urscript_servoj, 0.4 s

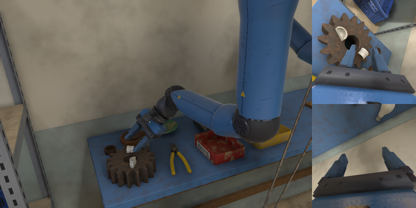R joints 0 18 102 0 -96 15, 615 -215 271, 42 0 -91, 24 96 11, 94. L joints 9 -8 97 -40 -69 -64, 433 409 105, 24 65 -72, 82 26 51, 44. Torso joints 832. Base. Camera -358 586 595, 87 -30 -40, -35 -93 -7
servoj([0.0012, 0.3195, 1.7878, 0.0025, -1.6719, 0.2661]) # right
rq_move(0) # right
servoj([0.1619, -0.1421, 1.6869, -0.7005, -1.1973, -1.1178]) # left
rq_move(134) # left
set_torso([0.832])
set_base([0.000, 0.000, 0.0000])

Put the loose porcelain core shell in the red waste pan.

servoj([0.0002, 0.3203, 1.7864, 0.0014, -1.6715, 0.2666]) # right
servoj([0.3349, -0.1172, 1.7779, -0.3959, -1.3364, -0.7268]) # left
set_base([0.000, 0.000, 0.0001])
